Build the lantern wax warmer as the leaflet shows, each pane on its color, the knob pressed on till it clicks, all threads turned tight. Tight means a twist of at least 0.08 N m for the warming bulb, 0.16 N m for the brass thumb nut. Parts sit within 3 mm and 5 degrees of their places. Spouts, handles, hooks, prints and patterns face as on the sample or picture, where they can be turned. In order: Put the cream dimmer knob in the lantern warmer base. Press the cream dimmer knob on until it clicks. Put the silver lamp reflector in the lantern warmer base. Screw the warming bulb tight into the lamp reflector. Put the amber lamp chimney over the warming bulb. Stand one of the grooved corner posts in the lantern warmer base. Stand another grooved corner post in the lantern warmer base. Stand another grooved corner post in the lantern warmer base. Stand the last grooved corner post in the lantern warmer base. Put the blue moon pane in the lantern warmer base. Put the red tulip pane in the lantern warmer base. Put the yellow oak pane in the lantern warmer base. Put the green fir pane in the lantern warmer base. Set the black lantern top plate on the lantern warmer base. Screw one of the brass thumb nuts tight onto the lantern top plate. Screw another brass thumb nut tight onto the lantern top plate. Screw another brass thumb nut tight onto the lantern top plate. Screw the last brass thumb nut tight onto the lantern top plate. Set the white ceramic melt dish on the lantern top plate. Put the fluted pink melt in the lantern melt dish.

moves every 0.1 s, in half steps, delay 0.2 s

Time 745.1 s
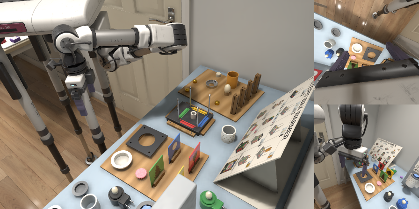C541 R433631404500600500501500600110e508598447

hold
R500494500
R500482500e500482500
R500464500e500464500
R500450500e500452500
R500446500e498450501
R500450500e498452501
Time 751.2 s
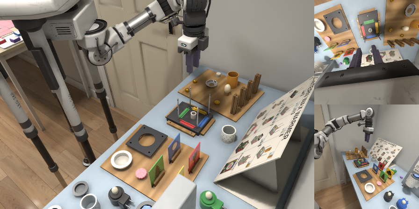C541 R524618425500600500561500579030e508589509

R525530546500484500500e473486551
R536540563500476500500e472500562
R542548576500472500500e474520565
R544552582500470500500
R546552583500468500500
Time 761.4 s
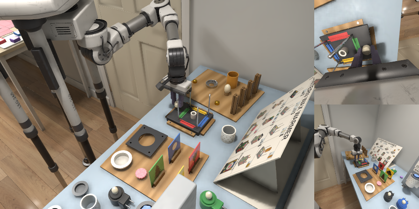C541 R510675443500600499422500562024e499605533

R501520502
R500516500
R500514500
R500512500
hold
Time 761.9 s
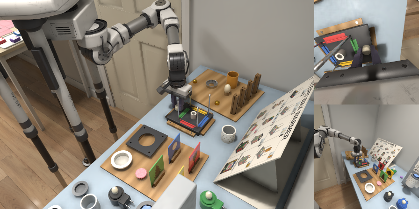C541 R511680443500600499422500562024e499607533

hold
hold
R501502502500500500511
hold
hold
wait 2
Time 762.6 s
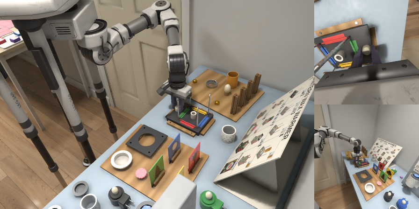C541 R511681444500600499422500562031e499608533

hold
R499488498
R499478498502500499500
R500474500
R500478500502500499500
R500486500
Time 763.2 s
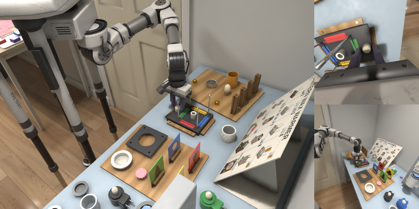C541 R511679443500600500422500562035e499607533

hold
hold
R500500500500500500465
hold
hold
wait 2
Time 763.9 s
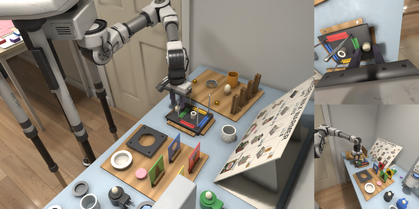C541 R511676443501600500422500562035e499605532

hold
hold
hold
R500508500
R500516500
R500518500
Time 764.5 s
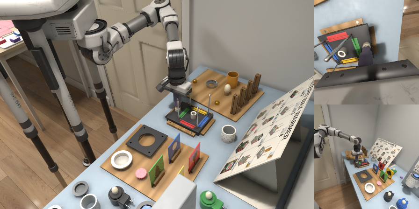C541 R511676443501600500422500562000e499605532

R500516500
R500520500
R500526500
R500530500
R500534500
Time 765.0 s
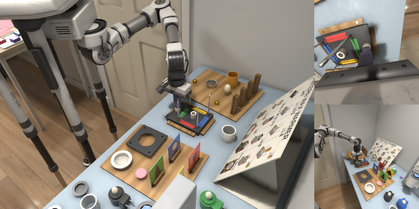C541 R511678443501600500422501562000e499606532

hold
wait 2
R500520500
R500502500
R500466500
R500426500
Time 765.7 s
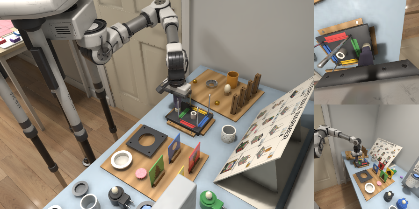C541 R511678443501600500422501562000e499606532

R500396500
R501394502
R502408503
R508426507500500500540
R521454521500500500540
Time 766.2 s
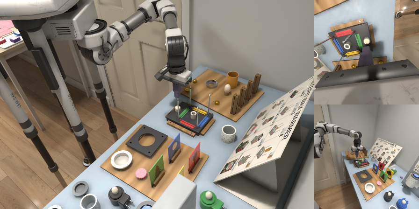C541 R511660444501600500422501562000e496597533

R542478539500500500540
R559502558500500500540
R570516570500500500540
R574530572500500500540
R574538572500500500540
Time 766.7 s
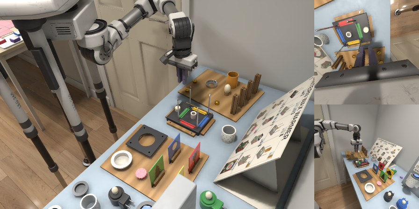C541 R518650451501600500422501562019e491595538

R573542570500500500528
R573544570
R573544570
R572544568
R569542568
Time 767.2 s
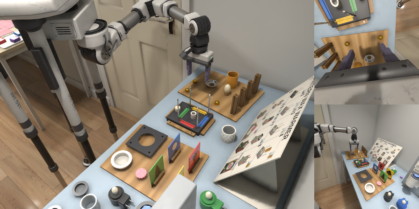C541 R537659470500600499422500562076e486604545

R566542563
R551544551
R534546532
R516540515
R505532504
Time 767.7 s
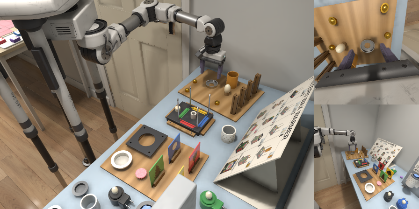C541 R552669486500600500422500562076e485611547

R500518500
hold
hold
hold
hold
R500508500
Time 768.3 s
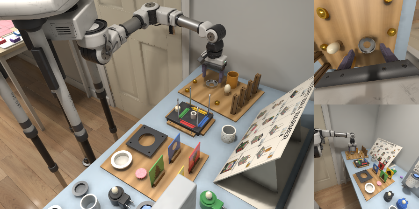C541 R555677489500600500422500562076e485614547

R500518500
R501530502
R500536503
R500532503
R501522502
R501510502
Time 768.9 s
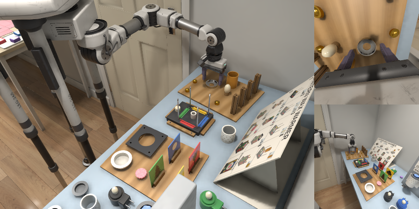C541 R555681489500600500422500562076e486617547

R500504500
hold
R499500498500500500460
R499500498500500500460
R500500500500500500460
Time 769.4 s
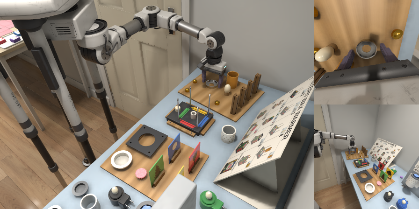C541 R555685489500600500422500562076e486618547

hold
R500500500500500500460
R500500500500500500460
R500500500500500500490
R500500500500500500490
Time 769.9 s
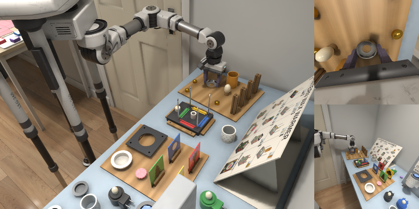C541 R555685489500600500422500562057e486618547

R500500500500500500490
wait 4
R500486500
R499470498
R496450491
R490440480e505476494
R477438457
R466442435
R459444423
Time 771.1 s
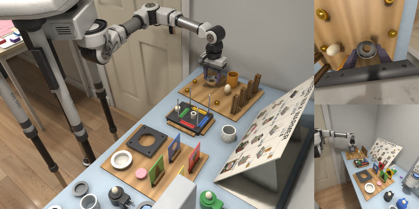C541 R554678488501600500422501562057e486614547

R458444419
R457446420
R457446420
R458444419
R458444419
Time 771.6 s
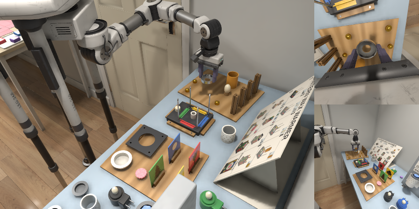C541 R545662469501600500421501562057e491606541

R458452419
R457464417
R459492423
R465522434
R469556443
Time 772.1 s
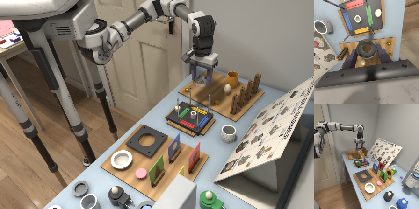C541 R535650449501600500421501562057e498597530

R474576449
R480582460
R486576475
R494556489
R498534497
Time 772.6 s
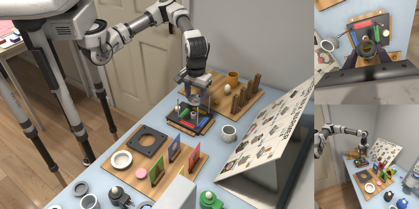C541 R527663433501600500421500562057e506601521

R500516500
R500506500
hold
hold
hold
